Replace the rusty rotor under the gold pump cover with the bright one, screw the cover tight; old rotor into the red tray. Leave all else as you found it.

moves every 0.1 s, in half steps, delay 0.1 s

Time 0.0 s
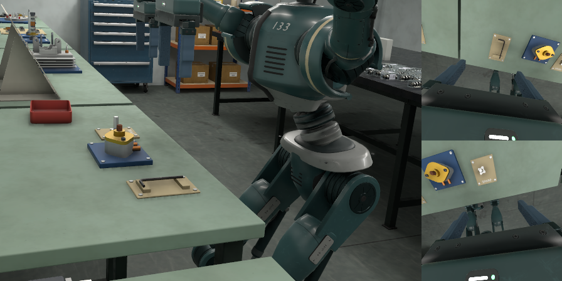C517 R465550608500600500463500593110e470507681 L489542501500600500463500593110e562497484

hold
B504503500
B513510499
B522517499
B526520498
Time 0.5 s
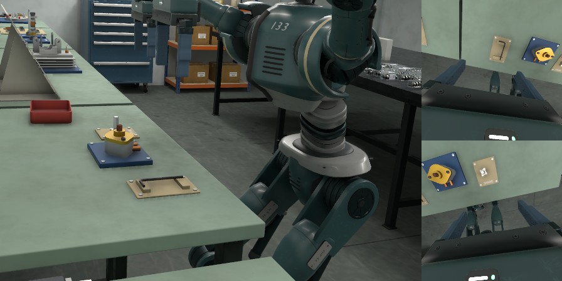C517 R464550605500600499463501593110e469507679 L487541498500600499463500593110e560497481

B522516499
B511508499
hold
hold
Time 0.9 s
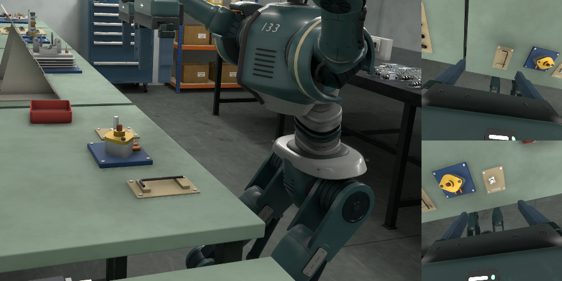C517 R458550597500600500463500593110e463507670 L481542489500600500463500593110e554497472

hold
hold
hold
hold
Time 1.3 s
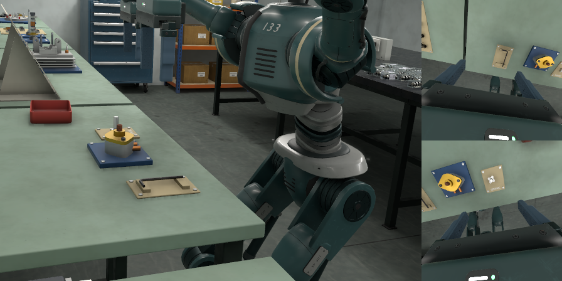C517 R459550597500600500463500593110e464507671 L482542490500600500463500593110e555497472

hold
L501500496
L507498492
L512496485499498502500
L516494478501496504500
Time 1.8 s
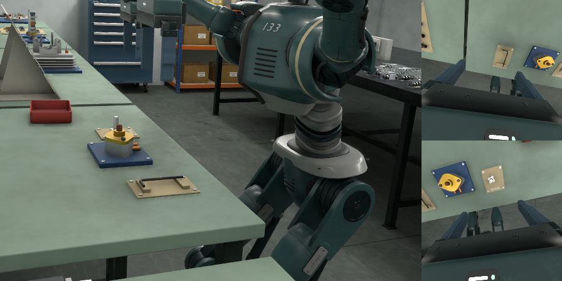C517 R459550597500600500463500593110e463507670 L483541489500600500463500593110e556497472

L523492472501496504500
L528492467501496504500
L534494463501494504500e542508489
L537494460502494505500e548510489
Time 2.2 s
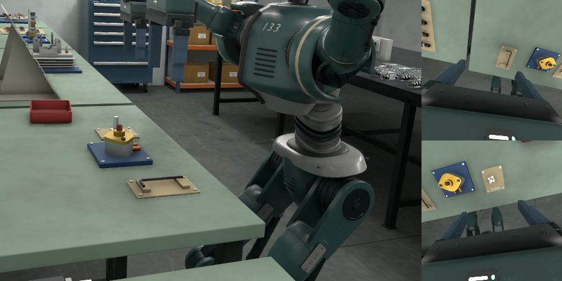C517 R459550597500600500463500593110e463507670 L488540482496600500460498592110e564499469

L542496459502496505500e551518486
L546500459504496508500e556526486
L551504458504494508500e560534485
L552508461506494508500e560540487
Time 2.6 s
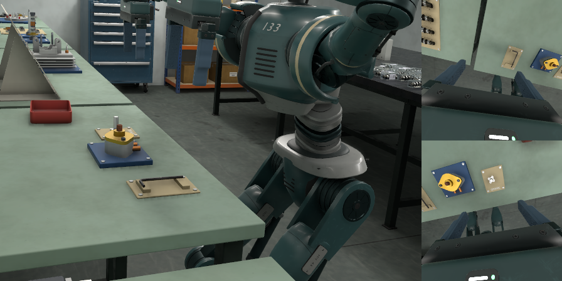C517 R459550597500600500463500593110e463507671 L496539474492600502457495590110e573503467

L552512465507496509500e562548488
L553520470509500510500e559556489
L551526475511500510500e556566490
L544532484511502512500e553576493
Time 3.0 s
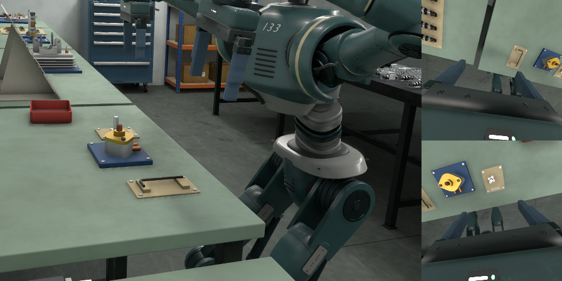C517 R459550597500600500463500593110e464507670 L507542466485599507455487588110e587513464

L539538492512504513500e544582496
L529542502514506513500
L519548511516508514500
Re500500500 L505548521518508515500e508594503
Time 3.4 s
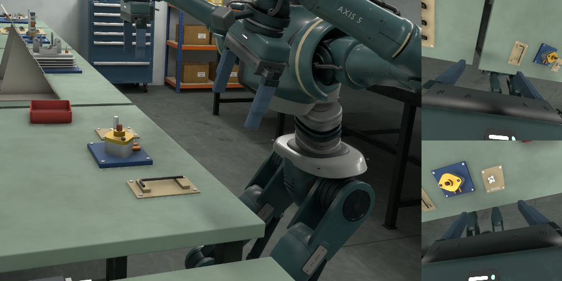C517 R459550597500600500463500593110e463507671 L516549464475595517460474588110e596531463

L492542529517508512500e490586503
L477536534516506508500e472568501
L472530537515504501500e466550499
L468522538513504498500e465534496
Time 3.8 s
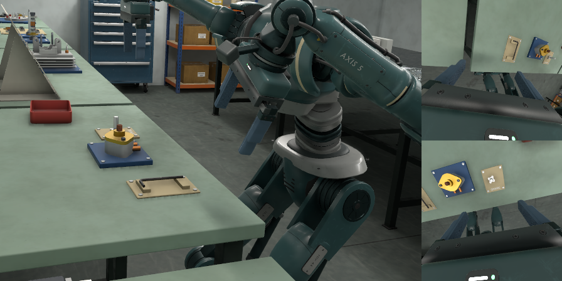C517 R459550597500600500463500593110e463507671 L514560471468589532467458585110e593552463

L465518539512502496500e461524495
L465516541510502495500e457518496
L462512542508504494500
L461508544505504493500e451506494
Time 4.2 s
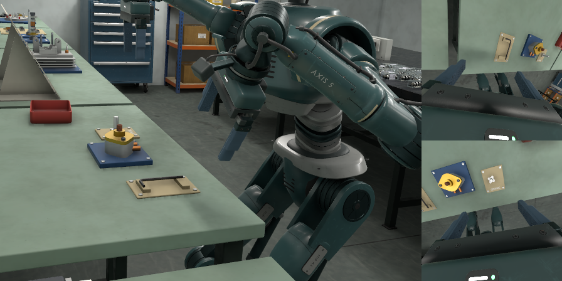C517 R459550597500600500463500593110e463507670 L508563478471587539468453582110e587556463

L463506544503506492500e451500494
L465504545501506492500e451496496
L467500546499506491500e451490496
L470498545496506492500e453486496
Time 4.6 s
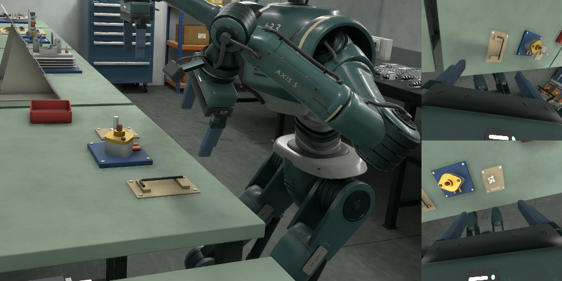C517 R459550597500600500463500593110e463507670 L499565489479588542468453582110e573555461

L470498543494506492500e450482497
L474498539493506491500e452476498
L477496536490506492500e458470498
L481494531487504494500e462468499
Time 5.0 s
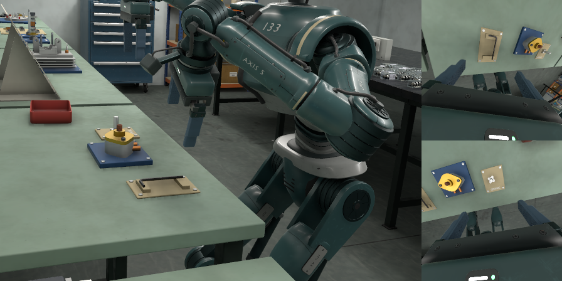C517 R459550597500600500463500593110e463507670 L493565497486591539469458585110e564552461

L484494528486502493500e461464501
L485496524486502493500e461460503
L487496519486502493500e465460505
L491494514483500494500e471460505
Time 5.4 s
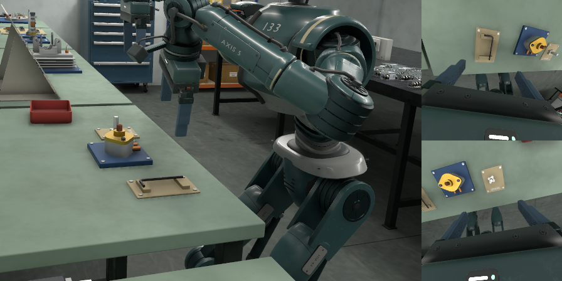C517 R459550597500600500463500593110e464508670 L489564504493595529469470590110e554542461

L492494512483498494500e475458504
Re500496500 L493494508485498495500e479460505
L494494504484498497500e483460507
L497496501484498497500e487464506
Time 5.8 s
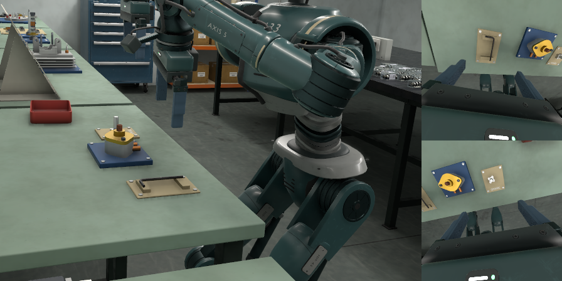C517 R459550597500600500463500593110e464507670 L487562506497598518467482593110e550535462

L497496501486498497500e487472506
L496494499488496498500e489470507
L499496497488496498500
L499496497491498497500e494478504
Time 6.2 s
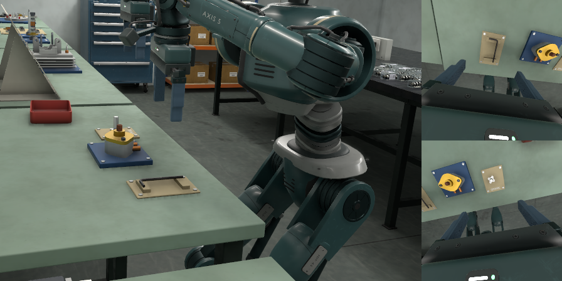C517 R459550597500600500463500593110e464507670 L487562507499600507465493593110e547528464

L499496496492498497500
L499496496494498500500e499482504
L501498498496498501500
hold
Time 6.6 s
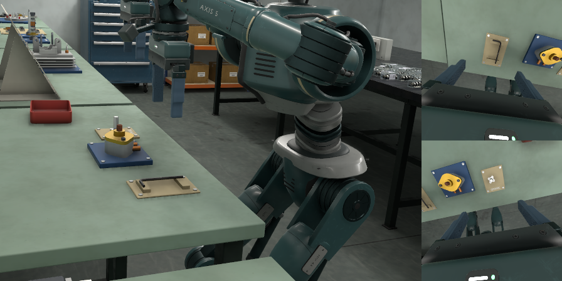C517 R459550597500600500463500593110e464507670 L486561506500600501463499593110e546524464

hold
R500502494500526500460
R501506485500556500460
R502510475500582500460
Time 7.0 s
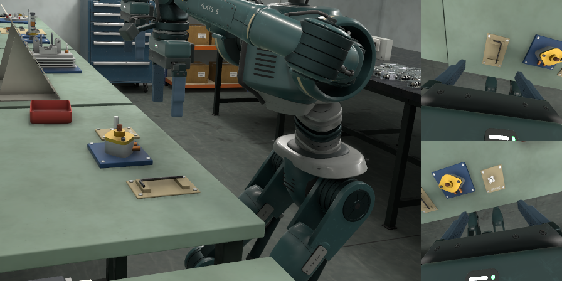C517 R459550597500600500470500595105e464507670 L486561506500600500463500593110e546523465

R502514469500598500460e499478472
R501518460500606500460e499474466
R502520452500608500460e498476457
R503524444500608500460e497480448
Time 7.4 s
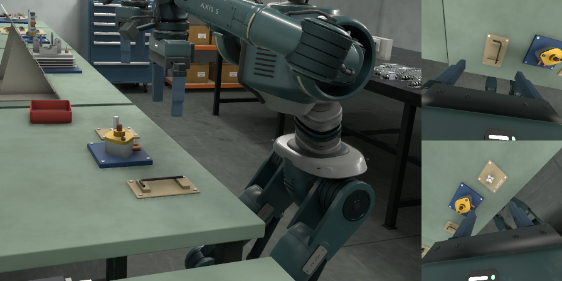C517 R459554589500600500547500588065e463502662 L486560506500600500463500593110e546523465

R504526440499606502460e500478441
R503526437499606502465e501478437
R503526436497608501500e503480436
R503528436498606499500e506482434
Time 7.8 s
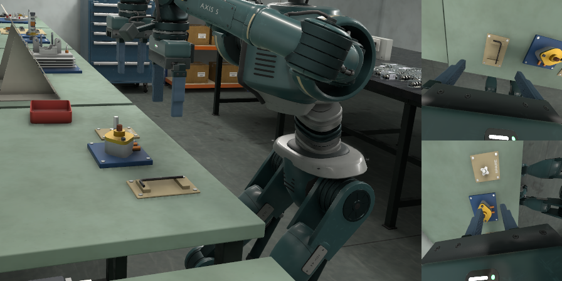C517 R460559575500600500596500527029e463497648 L486560506500600500463500593110e546523465

R503528437500606500500
R503526437499606502500
R505526436499608502500
R504528440498608499500
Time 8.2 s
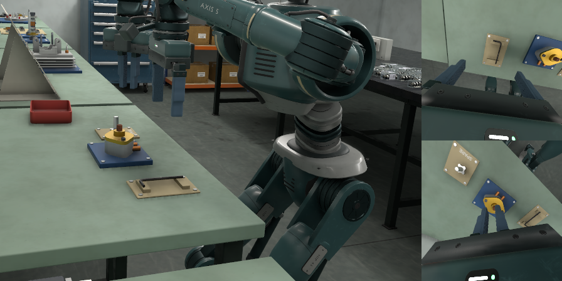C517 R460565563500600500591500459016e465495636 L486561506500600500463500593110e546523465

R503532444497606501500e520492435
R503534450499606502500e524492436
R503536455500608500500e525498441
R502536469498606499500
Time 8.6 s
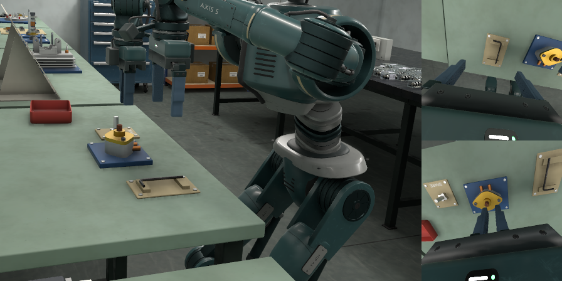C517 R461572550500600500524500403016e470494618 L486561506500600500463500593110e546523465

R500534483499608502500 L498500499
R500528494499606502500
R501526496500604500500e514494479
R499520497500588500500e504500489
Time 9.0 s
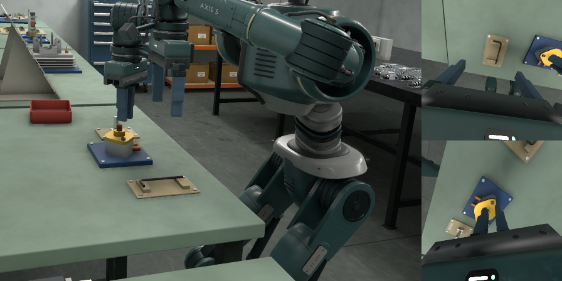C517 R461579546500600500456500410016e474493613 L486561506500600500463500593110e546524465

R498514499500570500500e505500493
R500506500500540500500
hold
R500500500
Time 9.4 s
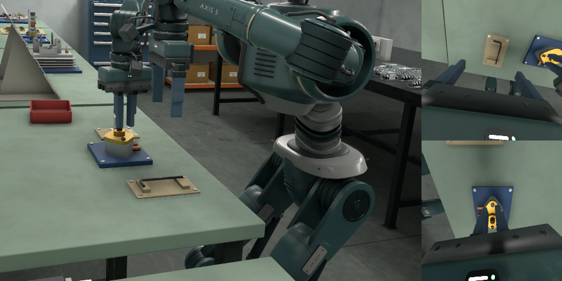C517 R461582546500600501417501444016e475493611 L486561506500600500463500593110e546524465

hold
hold
R498508499
R497518501
R497528501497500501500
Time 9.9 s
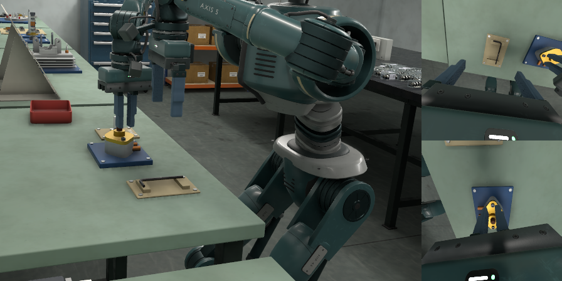C517 R461583546500600501417501444016e474493610 L486561506500600500463500593110e546523465

R497534501
R497528501
R497518501500494500484
R500508500500470500500e482518509
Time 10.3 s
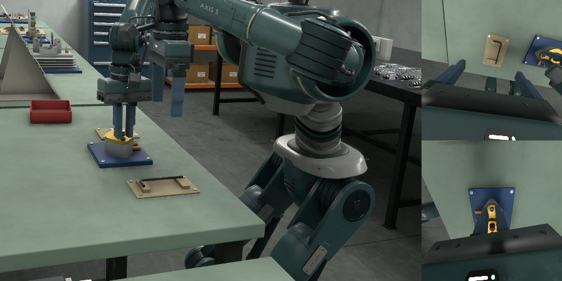C517 R460589546500600499417500444016e473495609 L486561506500600500463500593110e546523465

R502502501500442500500e470528519
R500500500500418500500
R500500500500402500500
R500500500500396500500
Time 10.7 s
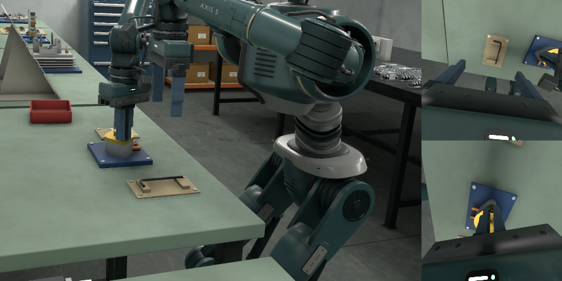C517 R460590546500600499444499417009e469500612 L486561506500600500463500593110e546523465

R500500500500396500500
R500500500500398500500
R500500500500398500500
R500500500500396500500
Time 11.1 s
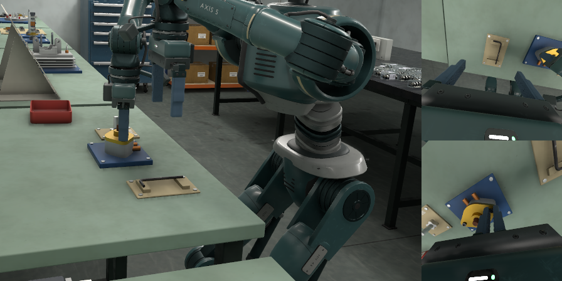C517 R460590546500600499528499404009e464507616 L486561506500600500463500593110e546523465

R500500500500396500500
R500500500500398500500
R500500500502398501500e493516502
R500500500502396501500
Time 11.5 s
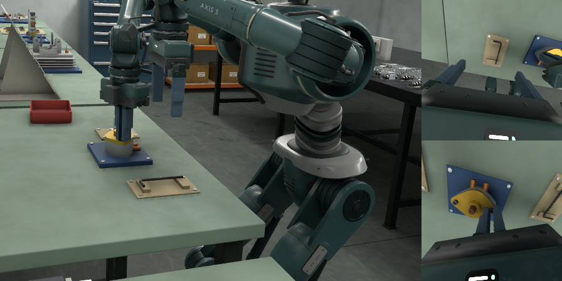C517 R460590547500600499582500443009e461511617 L486561506500600500463500593110e546523465

R501500498501396498500
R501500498501396498500
R500500500500396500500
R500500500500396500500e496510505
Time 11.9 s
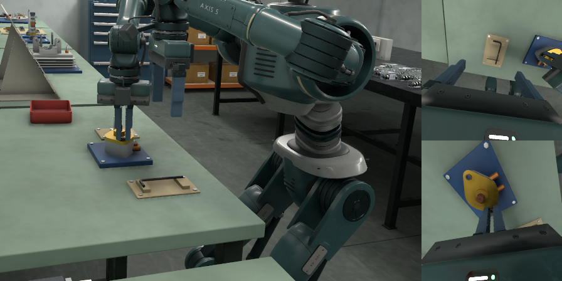C517 R460590547500600501596500526009e459516618 L486561506500600500463500593110e546523465

R500500500500396500500
R500500500500396500500
R500500500501398498500
R500500500501398498500
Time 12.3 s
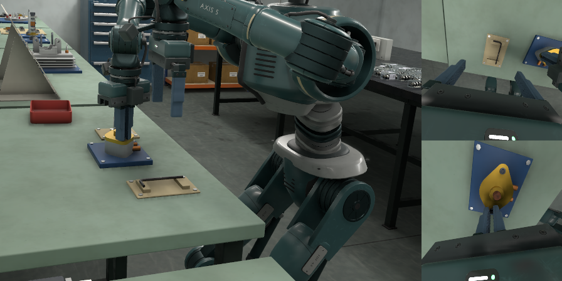C517 R460590547500600500550500586009e458519619 L486561506500600500463500593110e546524465

R500500500500396500500
R500500500500396500500e497506501
R500500500500396500500
R500500500500398500500
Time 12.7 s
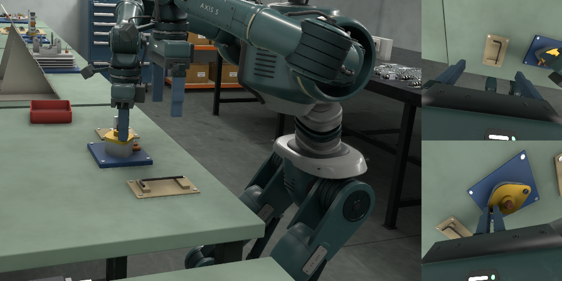C517 R460590547500600500485500599009e458521619 L486561506500600500463500593110e546523465

R500500500500398500500
R500500500500410500500
R500500500500426500500
R500500500500456500500
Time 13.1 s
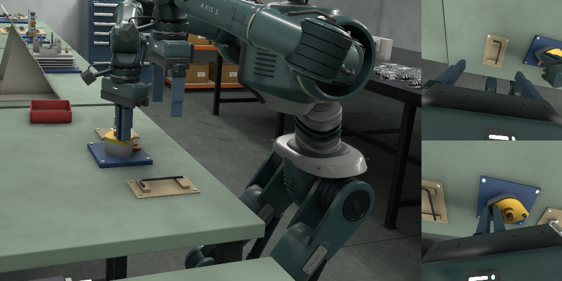C517 R460590546500600500423500564009e457523620 L486561506500600500463500593110e546523465

hold
hold
hold
R500500500500532500510
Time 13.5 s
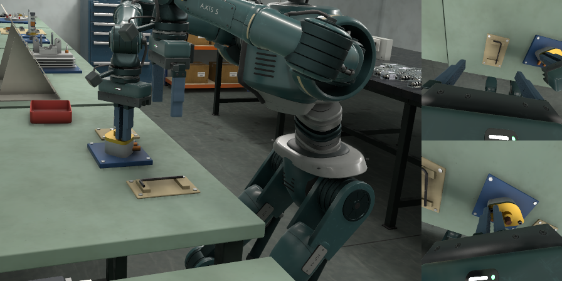C517 R460590546500600500412500548009e457524620 L486561506500600500463500593110e546523465

R500500500500566500507
R500500500500590500500e505486493
R500500500500604500500
R500498500500612500500
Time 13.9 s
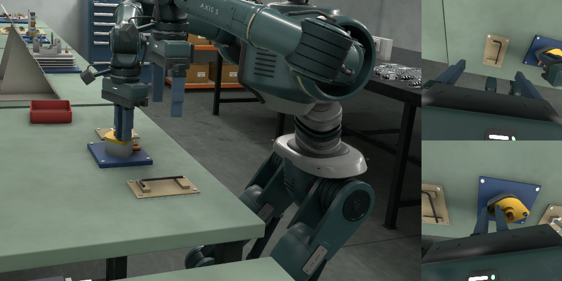C517 R460590547500600500439500579016e457522620 L486561506500600500463500593110e546523465

R502500501500612500500
R501500498500612500500e506482496
R500500500500610500500
R500500500500610500500
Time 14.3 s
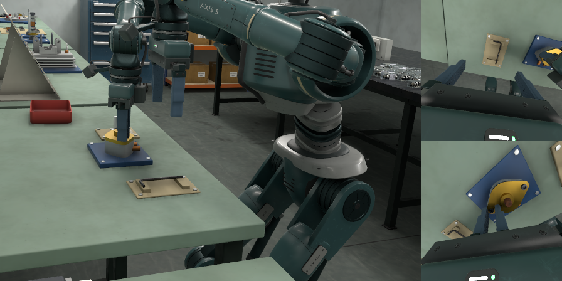C517 R460590546500600501528499596016e458518619 L486561506500600500463500593110e546523465

R500500500500610500500
R500500500500612500500
R500500500499612502500e507480498
R500500500499612502500
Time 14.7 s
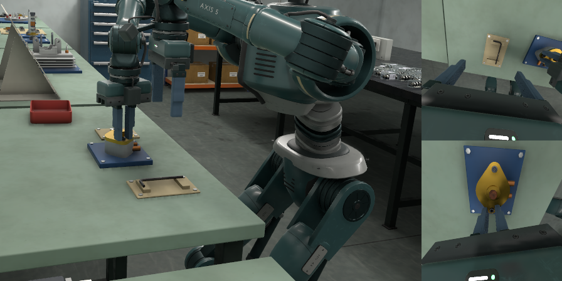C517 R460590546501600501590499544016e460515618 L486561506500600500463500593110e546523465

R500500500498612499500
R500500500498610499500
R500500500500610500500e511476493
R501500498500610500500
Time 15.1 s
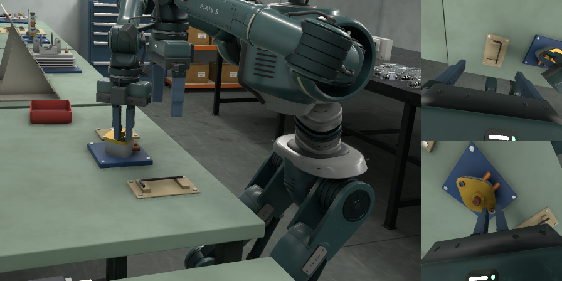C517 R460590547501600500593499464016e461511617 L486561506500600500463500593110e546523465

R500500500500612500500
R500500500500612500500
R500500500500610500500
R500500500500610500500e517472489
